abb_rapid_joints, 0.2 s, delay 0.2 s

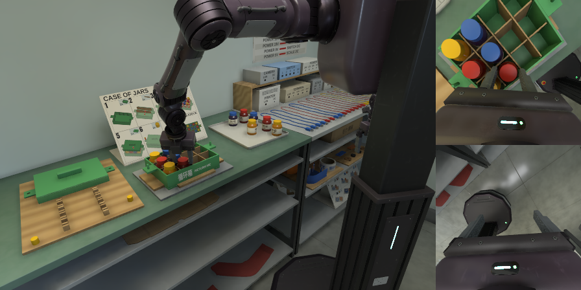R joints -32 -3 5 117 -2 -85 -4, 285 -244 804, 0 0 -100, 0 -100 0, 110. L joints 82 125 -124 106 -33 6 -127, 205 554 886, 33 -8 -94, -25 -97 -1, 49. Torso joints 828. Base. Camera -658 542 1349, 89 -12 -43, -15 -99 -4
T_ROB_R: MoveAbsJ [-31.7,-2.9,5.0,117.0,-1.6,-85.2,-4.2], vmax, fine, tool0;
T_ROB_R: g_MoveTo 110.0;
T_ROB_L: MoveAbsJ [81.7,124.5,-123.6,105.5,-33.4,6.3,-126.9], vmax, fine, tool0;
T_ROB_L: g_MoveTo 48.6;
Set_torso [828.3];
Set_base [0.0,0.0,0.0];

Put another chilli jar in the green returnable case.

T_ROB_R: MoveAbsJ [-31.7,-3.0,5.1,117.0,-1.7,-85.2,-4.3], vmax, fine, tool0;
T_ROB_L: MoveAbsJ [80.2,125.9,-120.3,107.3,-35.3,6.4,-126.3], vmax, fine, tool0;
Set_base [0.0,0.1,0.0];
